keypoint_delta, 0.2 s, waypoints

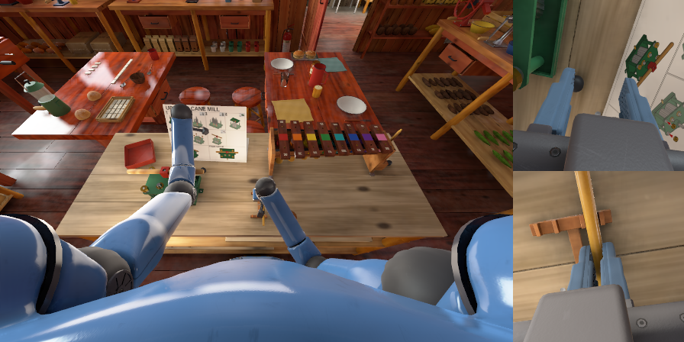R 33 782 335, 0 98 21, 100 0 0, 10. L -341 653 537, -24 97 -1, -6 0 100, 48. Base. Head 0 57. Camera 1604, 0 84 54, 100 0 0

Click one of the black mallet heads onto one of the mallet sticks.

R500500500510500500490500500 L500500500 B500500500
